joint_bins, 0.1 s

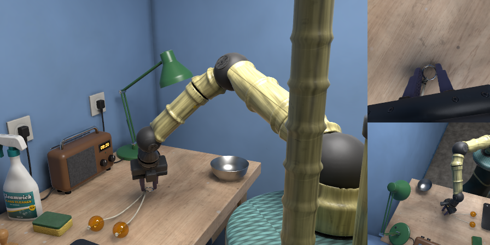R joints -2 69 42 88 84 -44 96, 646 249 917, 44 -1 -90, -2 -100 1, 30. Torso joints 795. Camera -432 412 1481, 92 -25 -30, -27 -96 -4

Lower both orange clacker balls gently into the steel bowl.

130 121 132 130 135 126 121 1 128
